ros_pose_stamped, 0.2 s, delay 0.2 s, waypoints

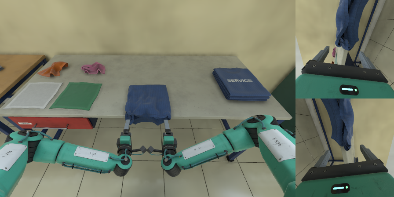R 528 -100 823, 98 1 -19, 19 1 98, 100. L 529 107 823, 98 -1 -19, -19 0 -98, 100. Base. Head 0 46. Camera 136 0 1475, 70 0 -72, 0 -100 0
right_pose: {position: {x: 0.5276, y: -0.0998, z: 0.8234}, orientation: {x: 0.542, y: 0.551, z: 0.449, w: 0.448}}
right_gripper: {position: 0.1003}
left_pose: {position: {x: 0.5291, y: 0.1072, z: 0.8233}, orientation: {x: -0.545, y: 0.548, z: -0.451, w: 0.446}}
left_gripper: {position: 0.0997}
base: {forward: 0.0000, left: 0.0000, turn_left: 0.000}
head: {pan: -0.002, tilt: 0.799}

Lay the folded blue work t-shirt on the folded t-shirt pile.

right_pose: {position: {x: 0.5496, y: -0.0999, z: 0.8094}, orientation: {x: 0.506, y: 0.512, z: 0.492, w: 0.489}}
left_pose: {position: {x: 0.5511, y: 0.1072, z: 0.8093}, orientation: {x: -0.510, y: 0.514, z: -0.490, w: 0.486}}
base: {forward: 0.0001, left: -0.0002, turn_left: 0.000}
